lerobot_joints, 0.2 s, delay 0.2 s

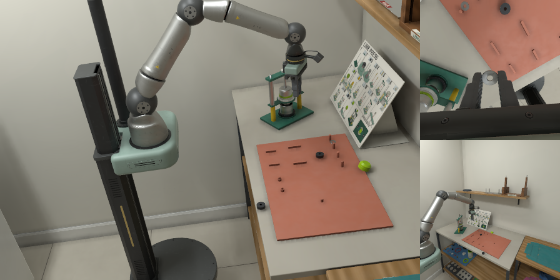R joints -10 33 -19 84 11 65 21, 614 -24 251, 0 0 -100, -51 -86 0, 22. Torso joints 589. Base. Camera 310 -1575 1086, -2 84 -54, 99 -6 -13
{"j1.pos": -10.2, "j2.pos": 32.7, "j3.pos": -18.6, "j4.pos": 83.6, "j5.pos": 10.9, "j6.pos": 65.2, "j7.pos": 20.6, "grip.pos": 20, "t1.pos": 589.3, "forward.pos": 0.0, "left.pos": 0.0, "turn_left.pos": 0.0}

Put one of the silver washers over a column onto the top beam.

{"j1.pos": -18.5, "j2.pos": 35.7, "j3.pos": -16.9, "j4.pos": 69.8, "j5.pos": 10.0, "j6.pos": 75.6, "j7.pos": 32.5, "grip.pos": 14, "t1.pos": 589.2, "forward.pos": 0.0, "left.pos": -0.1, "turn_left.pos": 0.0}
